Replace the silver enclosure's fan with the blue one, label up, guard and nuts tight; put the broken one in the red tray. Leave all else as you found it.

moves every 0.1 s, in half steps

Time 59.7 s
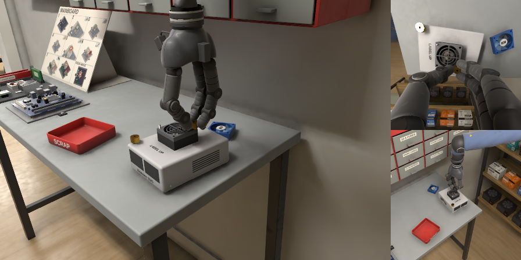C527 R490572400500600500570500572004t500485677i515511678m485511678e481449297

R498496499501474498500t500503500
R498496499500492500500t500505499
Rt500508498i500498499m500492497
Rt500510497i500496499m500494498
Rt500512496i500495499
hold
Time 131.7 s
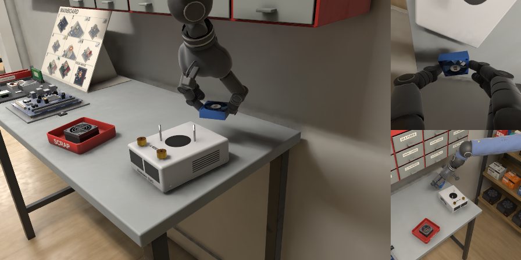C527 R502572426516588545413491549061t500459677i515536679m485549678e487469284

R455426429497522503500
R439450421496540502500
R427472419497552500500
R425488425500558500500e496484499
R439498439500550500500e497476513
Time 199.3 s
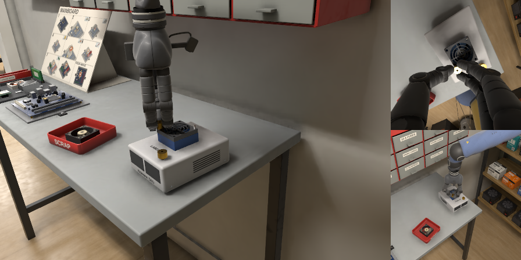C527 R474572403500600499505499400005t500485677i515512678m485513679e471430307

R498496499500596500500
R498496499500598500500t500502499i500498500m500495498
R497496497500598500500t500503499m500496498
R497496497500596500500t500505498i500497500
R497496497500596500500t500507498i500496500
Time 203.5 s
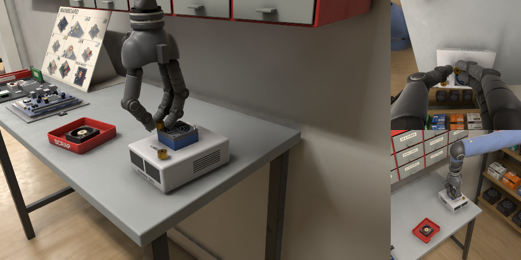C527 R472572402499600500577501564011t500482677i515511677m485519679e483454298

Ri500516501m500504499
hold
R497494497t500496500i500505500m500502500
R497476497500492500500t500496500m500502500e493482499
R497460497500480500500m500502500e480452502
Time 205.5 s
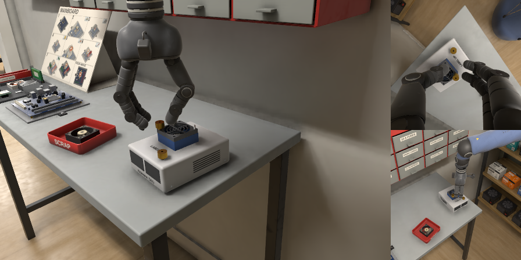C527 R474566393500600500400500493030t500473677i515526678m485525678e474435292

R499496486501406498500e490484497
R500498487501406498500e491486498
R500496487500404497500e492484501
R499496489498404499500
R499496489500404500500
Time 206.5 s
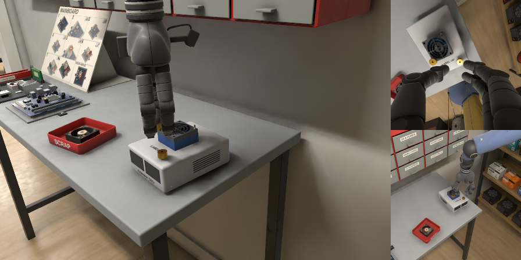C527 R475566387500600500529500404030t500473677i515526678m485525678e466423292

R499498492500428500500
R498498493501452498500
R498496496501476498500
R498496499500492500500
R498496499
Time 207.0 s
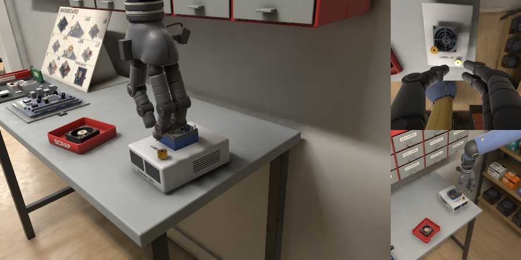C527 R475566385500600500564500423030t500473677i515526678m485525678e464420292

hold
hold
R498500499
R498516499
R500534497
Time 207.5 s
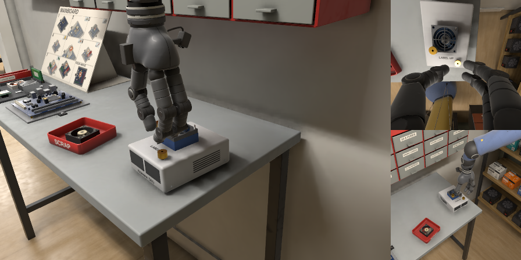C527 R475569385500600500564500423030t500473677i515526678m485525678e465421293

R500542497
R500540497
R498532499
R497526497
R497514500
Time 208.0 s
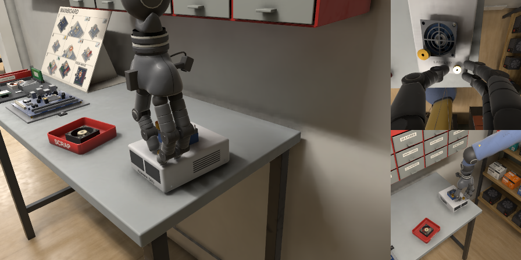C527 R476579385500600500564500423030t500473677i515526678m485525678e469426296

hold
hold
hold
Rt500504500i500497500m500496500
Rt500505500i500496500m500495500
Rt500505500i500496500
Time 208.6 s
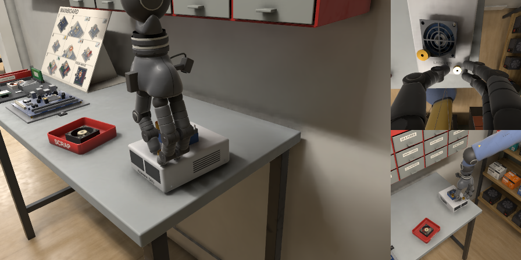C527 R476579385500600500564500423025t500476677i515524678m485523678e469426296

Rt500505500i500496500m500495500
Rt500505500i500496500m500495500
Rt500505500i500496500m500495500
Rt500505500i500496500m500494500
Rt500505500i500496500m500495500
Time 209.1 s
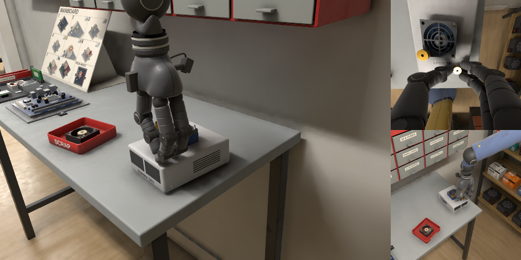C527 R476579385500600500564500423012t500483677i515518678m485518678e469426296

Rt500505500i500496500m500494500
Rt500501500i500496500m500494499
Rt500501499i500499500m500497499
Rt500504498i500498499m500496498
Rt500508497i500497499m500496498
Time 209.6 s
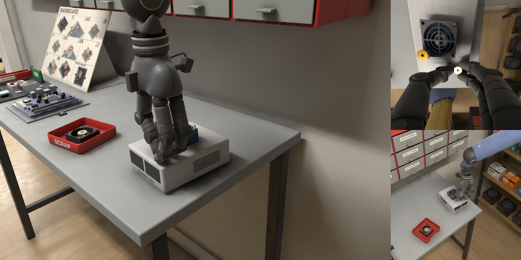C527 R476579385500600500564500423008t500485677i515516678m485515679e469426296

Ri500497498
Ri500496498m500495498
hold
Rt500505498
R497494497
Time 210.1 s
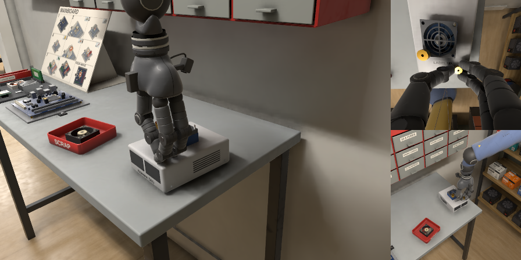C527 R476579385500600500564500423006t500487676i515516678m485515678e469427296

R497476497
R497454500
R503432505501490498500
R514426511501474498500
R531450523498448499500
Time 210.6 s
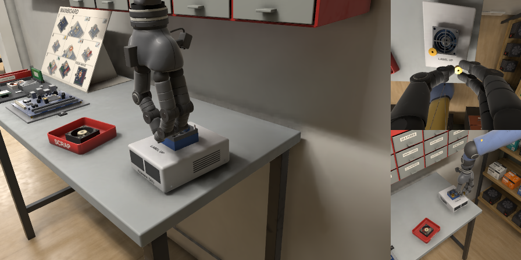C527 R477567386500600501571500429006t500487676i515516677m485515678e464420293

R544482534498424499500
R549498538498416499500
R547498537500420500500
R537496528501436498500
R524494518501454498500
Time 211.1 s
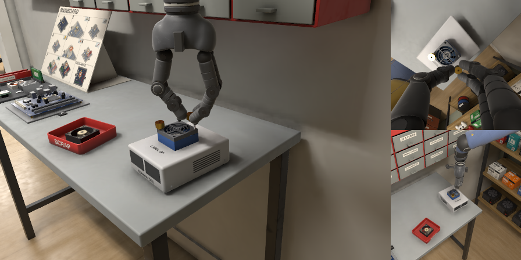C527 R489565395500600499600500491006t500487676i515516677m485515678e460415307

R511494509501474498500
hold
hold
hold
hold
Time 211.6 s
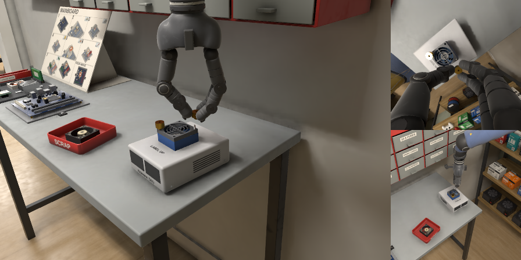C527 R491565397500600500600500502006t500487676i515516677m485515678e459414309

R493508512500498500500
R489520522500496500500
R492522519
R496516507501498498500
R497512500
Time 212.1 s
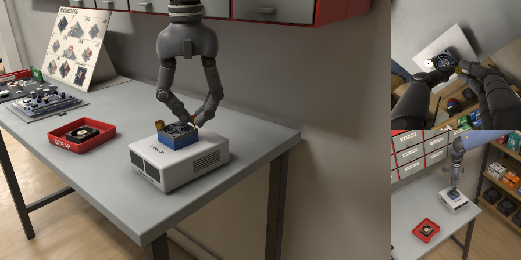C527 R490570400500600500600500504006t500487676i515516677m485515678e461416314

R497510497
hold
hold
hold
R497498500502532501500
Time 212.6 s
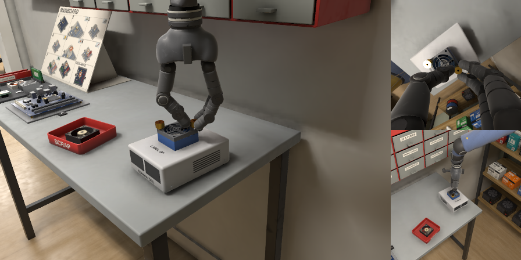C527 R490571400500600500600500505006t500487677i515515677m485514678e461417314

R499498502502564501500
R499498502499584502500
R497498503499594502500
R500498503500600500500
R502496501500600500500
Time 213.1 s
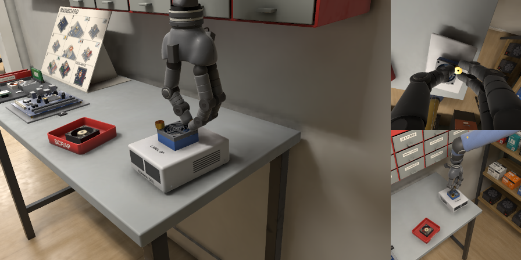C527 R490571401500600500575500433006t500487676i515515677m485514678e467424309

R500496500500600500500
R500498500500600500500
R500498500502600501500
R501496498502600501500e526544485
R501496498499600502500
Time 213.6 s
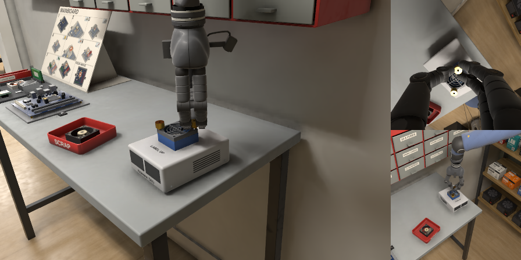C527 R491571402500600501490501401006t500486677i515515677m485514678e473433304

R501498498499600502500
R500496497500598500500
R501496496500598500500
R501496496502600501500
R498496496500600503500e520538488
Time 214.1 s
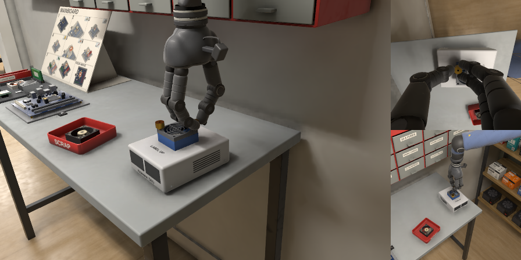C527 R492571401500600501414501449006t500486677i515515677m485514678e477441300

R498496496499600502500
R498498496499600502500
R497496495500598500500
R497496495500596500500
R497498495500596500500e513532490
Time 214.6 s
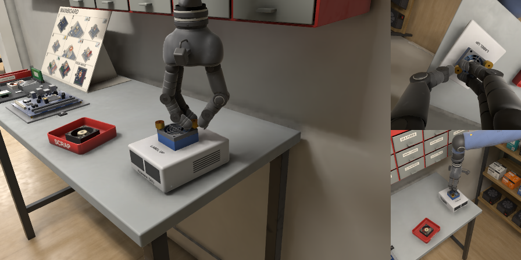C527 R492571400500600500408500538006t500486677i515515677m485514678e481448297

R495496496499596502500
R495496496499594502500
R494496498500594500500
R493496496502596501500
R493496496502596501500t500507497m500497499
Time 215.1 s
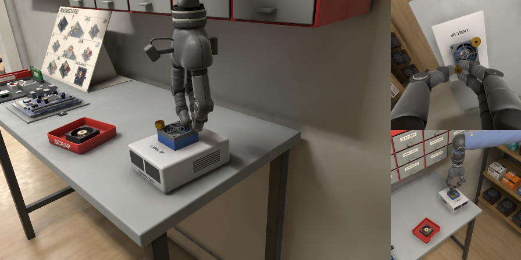C527 R491571399500600500473500596006t500487677i515515677m485514678e483453294

R494498498499596502500e510526498
R493496499499596502500
R494496501500596500500
R494496501500594500500
R494496501500588500500e498492506
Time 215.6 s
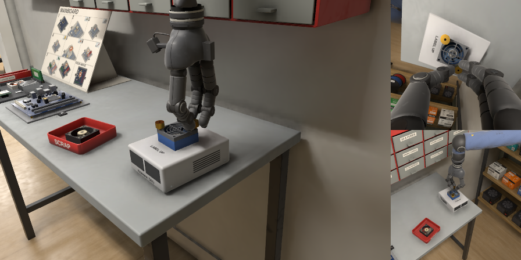C527 R490571399500600500558500581006t500487676i515515677m485515678e484457294

R496496502502576501500
R497496500500546500500
R498496499500518500500
hold
hold
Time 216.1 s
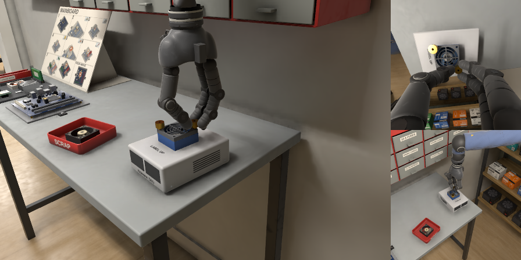C527 R490572400500600500584500554006t500487676i515515677m485515678e484456294

Rt500505498i500497499
Rt500502500i500499500m500499500
Rt500499500i500501500m500501500
Rt500498500i500502500m500502500
Rt500497500i500504500m500504500
Rt500496500i500504500m500505500
Rt500492500i500507500m500505500
Ri500504501
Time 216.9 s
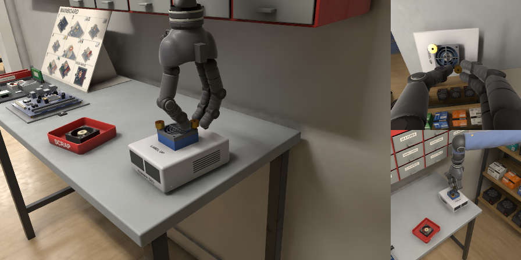C527 R490571400500600500584500555016t500481677i515520678m485520678e484456294

Ri500501501m500502500
hold
Ri500499500
hold
R497496500500496500500
R498494499500472500500
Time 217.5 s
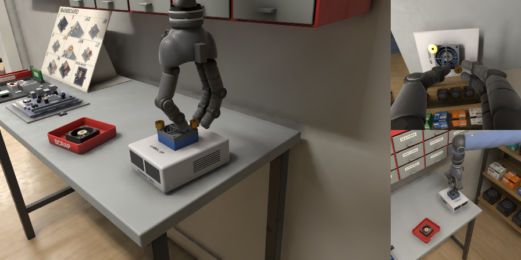C527 R490571400500600500583500556023t500477677i515522678m485522678e484456294

R500494500500444500500e494482508
R500496500501422498500e483456514
R500496500501410498500
R498494499501406498500
R501496498501406498500
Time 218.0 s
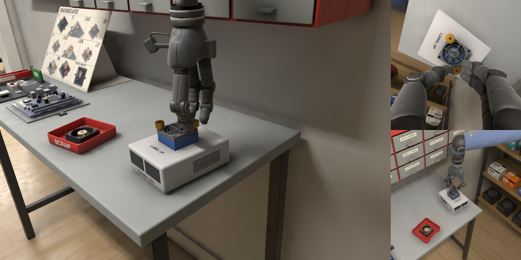C527 R490571400500600500526500597023t500477677i515522678m485522678e481447296

R501496498500406497500
R500496500498404499500
R498496499498402499500
R500496500501400498500
R500498500501400498500
